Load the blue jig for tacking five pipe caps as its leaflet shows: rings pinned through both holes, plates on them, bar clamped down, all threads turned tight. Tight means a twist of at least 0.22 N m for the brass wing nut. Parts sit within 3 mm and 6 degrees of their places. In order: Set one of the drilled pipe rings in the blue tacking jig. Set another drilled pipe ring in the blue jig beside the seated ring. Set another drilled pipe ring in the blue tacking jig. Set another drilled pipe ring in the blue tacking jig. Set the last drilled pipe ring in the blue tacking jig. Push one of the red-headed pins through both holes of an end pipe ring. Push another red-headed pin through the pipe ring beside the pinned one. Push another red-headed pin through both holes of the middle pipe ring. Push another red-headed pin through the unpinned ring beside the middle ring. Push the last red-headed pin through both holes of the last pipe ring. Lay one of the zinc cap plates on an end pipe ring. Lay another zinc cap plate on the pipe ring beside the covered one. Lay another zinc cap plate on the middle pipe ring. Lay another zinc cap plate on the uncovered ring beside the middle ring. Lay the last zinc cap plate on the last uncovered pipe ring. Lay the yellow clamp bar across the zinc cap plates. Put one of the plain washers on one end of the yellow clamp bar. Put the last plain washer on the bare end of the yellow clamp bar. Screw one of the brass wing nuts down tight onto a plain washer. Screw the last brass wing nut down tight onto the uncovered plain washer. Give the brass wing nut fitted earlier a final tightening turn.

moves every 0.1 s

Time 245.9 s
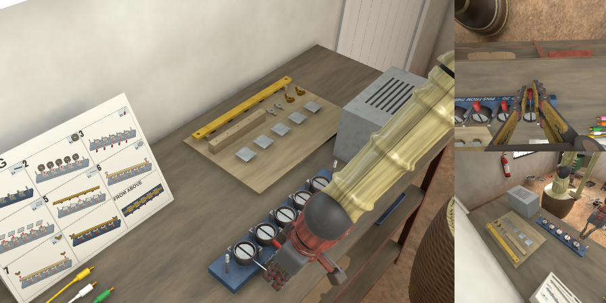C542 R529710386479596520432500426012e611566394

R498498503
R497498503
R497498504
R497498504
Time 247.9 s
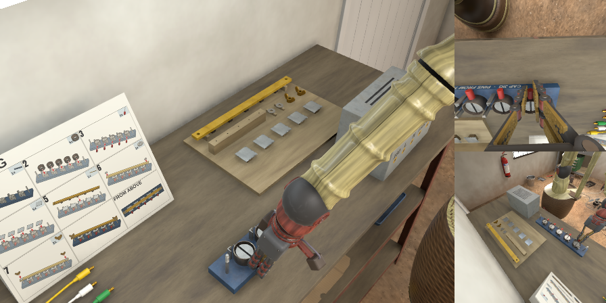C542 R521710393479596520432501426012e607568397

hold
hold
R501498500
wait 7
R501498500500500500510
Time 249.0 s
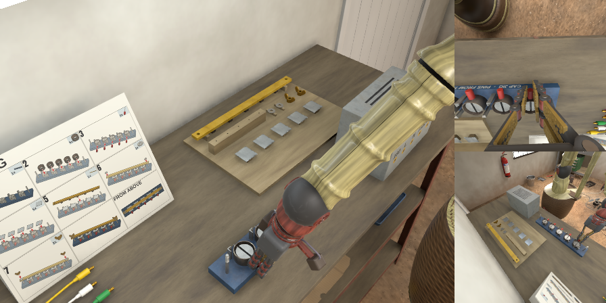C542 R521710393479596520432500426012e607568397

R501498500500500500508
hold
hold
hold
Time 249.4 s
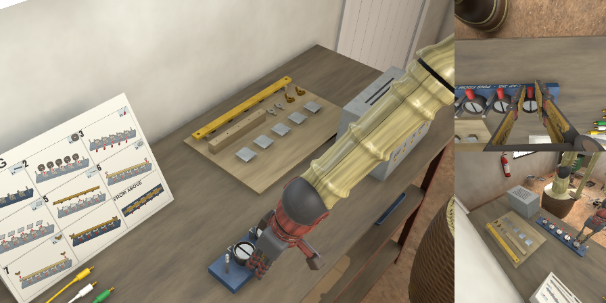C542 R521710393479596520432501426022e607568397

hold
hold
hold
R501488500
R500477503500500500540
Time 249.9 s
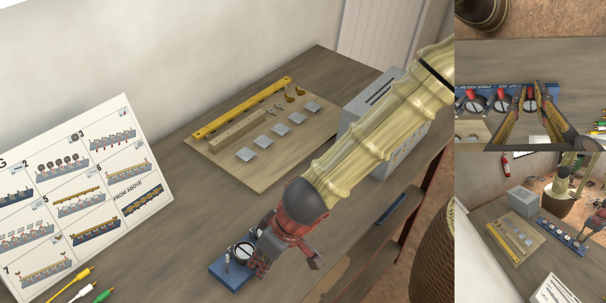C542 R521709393479596520432501426020e607567397

R500471514499500500500
R501474527498500498500
R500482541497500497500
R499492551497501497500
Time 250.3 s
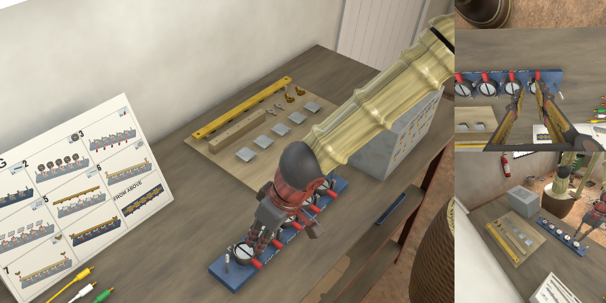C542 R520699401480596518433500426024e612562403

R499498555497501496500
R499498555497500496500
R499498555497500497500
R500498556497501497500
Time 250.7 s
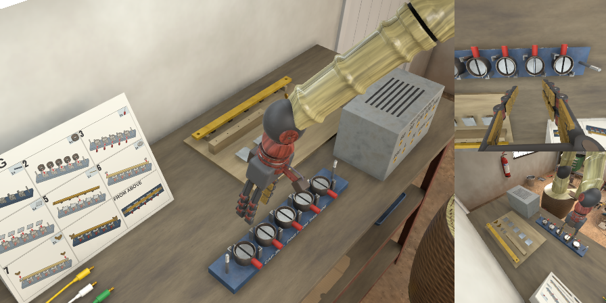C542 R519699428487598512432500427060e609563415

R500498556498501496500
R499498555498501496500
R500499555497501497500
R500498555497500497500
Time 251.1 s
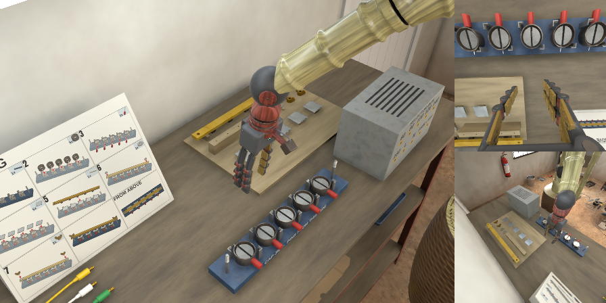C542 R518699452493600507431500428060e605566427

R500498555497500497500
R499498555498501496500
R500503552498501496500
R500508546498500497500
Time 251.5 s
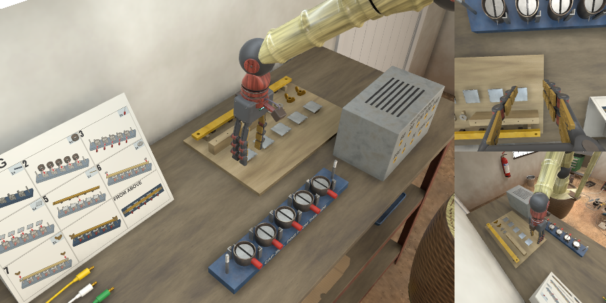C542 R517699475499600501431500428060e600572440

R500513530
R501514514500500500500
R502508503
hold
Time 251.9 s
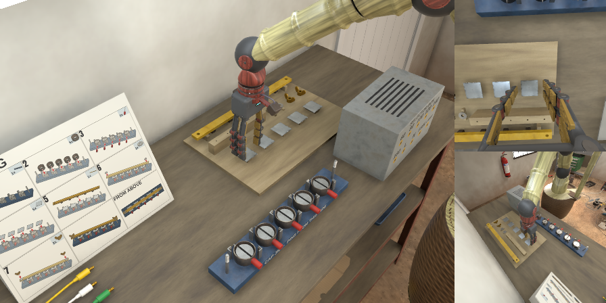C542 R516705484500600500431500428060e596577445

R501498499
hold
hold
hold
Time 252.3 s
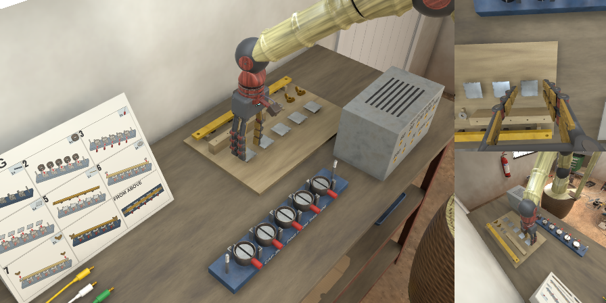C542 R516705484500600500431500428060e596577445

R502504501500501500495
R502510502
R502512502500501499500
R501510501
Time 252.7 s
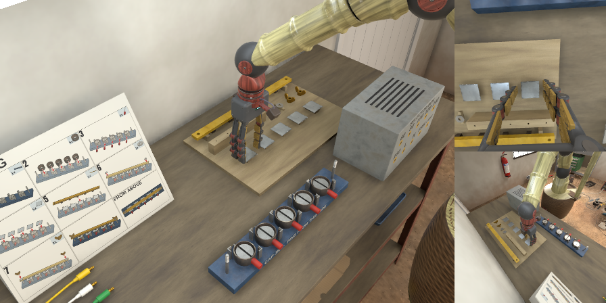C542 R516709485501600500430500429060e595580446

R501505500
hold
hold
R502498499500500501483
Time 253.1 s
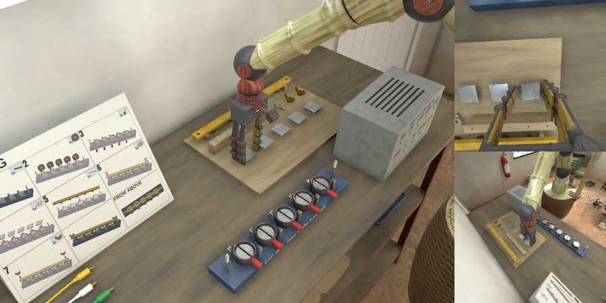C542 R516711485501600500430501429055e594580447

hold
hold
hold
hold
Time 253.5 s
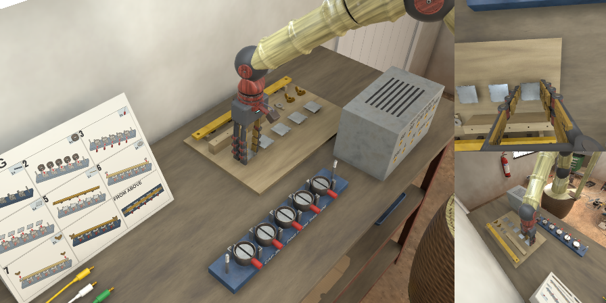C542 R516711485500600500430500429045e594580447

hold
R502498500500500500490
hold
R501498500
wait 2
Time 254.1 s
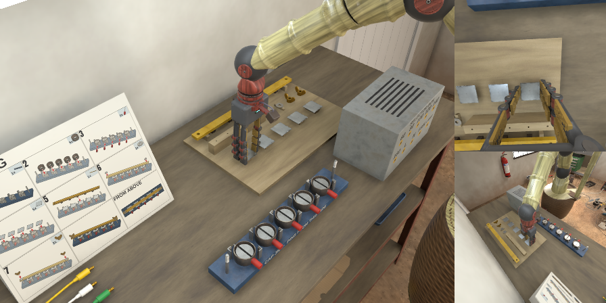C542 R516711485500600500430500429045e594580447

hold
hold
R502488500
R502475498
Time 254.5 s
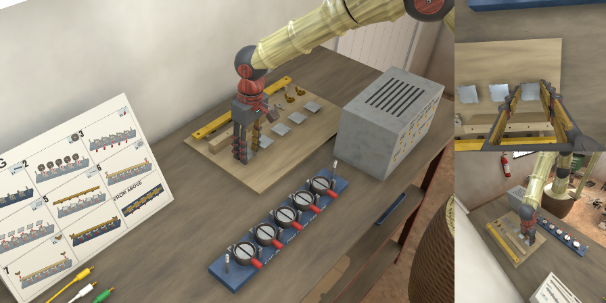C542 R516710485501600500430500429044e595580446

R501460493
R501454485
R499460472
R498474459
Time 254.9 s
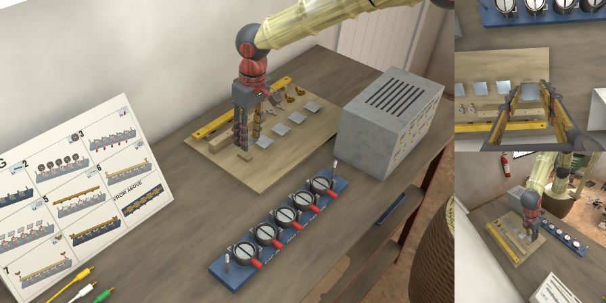C542 R516693478500600500430500429044e601571441

R498488450
R498496445
R499498444
R499498444
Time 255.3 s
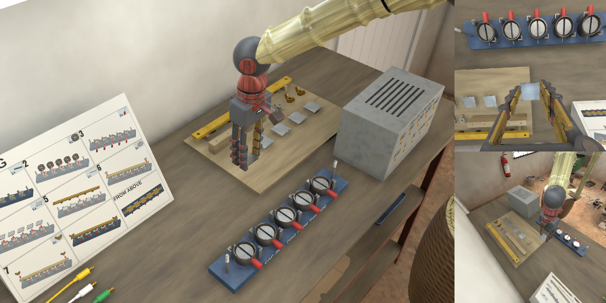C542 R515690456500600501430501429044e603567430

R499498444499499500500
R498499443
R498499443
R499498444
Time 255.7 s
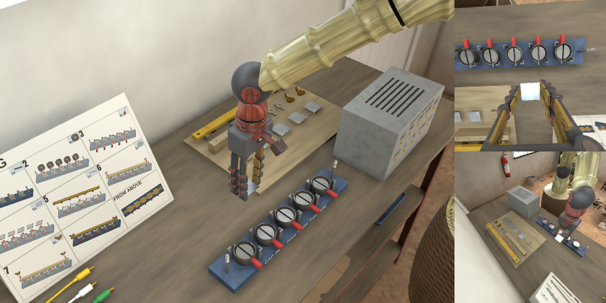C542 R514691431501600501430501428045e603565419

R498497444
R498499445
R499507449
R499514457
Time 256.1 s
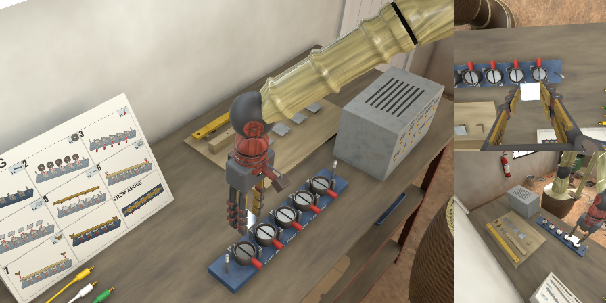C542 R513692408501600501430501428045e602566410

R500519474
R500518490
R501511499
hold
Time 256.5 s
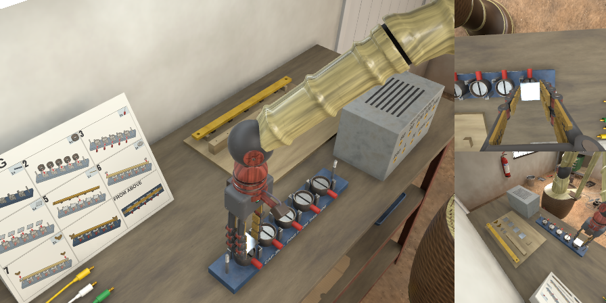C542 R513699401501600501430501428045e599569407

R502498500
hold
hold
hold
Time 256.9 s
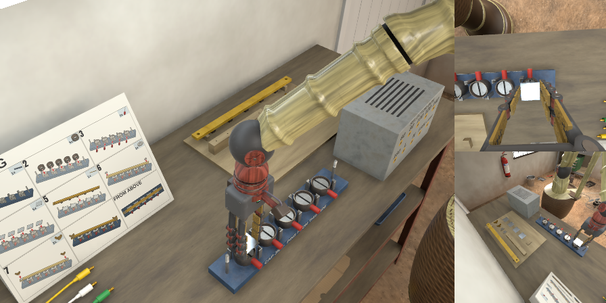C542 R513699401500600500430501428044e599569407

R502504499
R503509499500499500500
R503511499
R502509499500500500510
